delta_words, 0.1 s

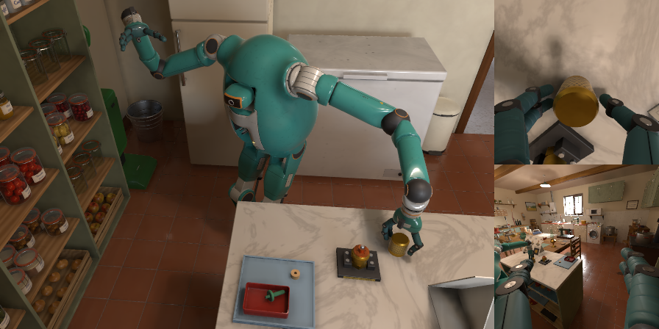R -381 533 1362, 39 7 -92, -92 -1 -39, 126, tips 0 -75 146, 12 74 147, -12 74 147. L 481 1009 828, 0 100 1, 58 1 -81, 68, tips 0 43 145, 12 -42 146, -12 -42 146. Base. Camera 1047, -1 63 78, 100 2 0

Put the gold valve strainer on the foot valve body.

R right 0 L right 0 close 10t500491500i500508500m500508500 B500500500
